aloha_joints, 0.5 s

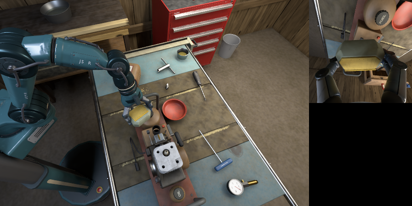R joints 63 -10 19 98 -21 55 -19, 286 -457 249, -13 -31 -94, 92 -40 0, 78, tips 0 -46 122, 10 46 123, -10 46 123. Torso joints 837. Camera 63 -629 797, 46 22 -86, 43 -90 0
[1.104, -0.169, 0.326, 1.715, -0.360, 0.954, -0.339, 0.73, 0.000, -0.046, 0.122, 0.010, 0.046, 0.123, -0.010, 0.046, 0.123, 0.837]

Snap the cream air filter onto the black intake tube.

[1.070, -0.062, 0.645, 1.175, -0.353, 1.203, -0.269, 0.59, 0.000, -0.010, 0.117, 0.010, 0.016, 0.120, -0.010, 0.016, 0.120, 0.837]
